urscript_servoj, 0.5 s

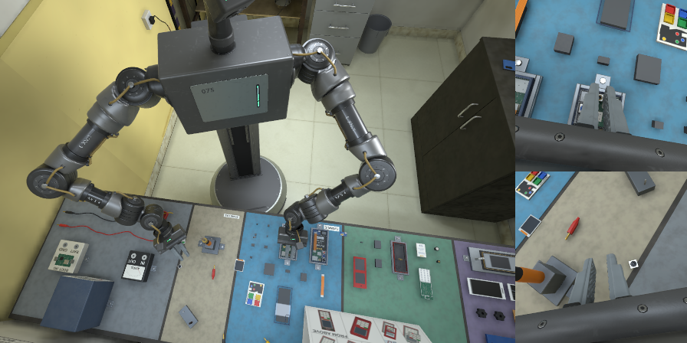R joints 57 60 -108 113 1 -36 -100, 489 -292 81, 61 28 -74, 41 -91 0, 16. L joints 70 24 -121 96 -18 -48 -59, 556 118 40, 58 -19 -79, -31 -95 0, 8. Torso joints 857. Base. Camera 644 2 1113, -40 5 -91, 17 98 -3
servoj([0.9969, 1.0474, -1.8807, 1.9789, 0.0099, -0.6226, -1.7417]) # right
rq_move(217) # right
servoj([1.2271, 0.4142, -2.1131, 1.6760, -0.3124, -0.8348, -1.0268]) # left
rq_move(237) # left
set_torso([0.857])
set_base([0.000, 0.000, 0.0000])

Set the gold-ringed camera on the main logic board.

servoj([1.2057, 0.4041, -2.1223, 1.6462, -0.2834, -0.8318, -1.0396]) # left
rq_move(225) # left
set_base([0.000, 0.000, -0.0005])
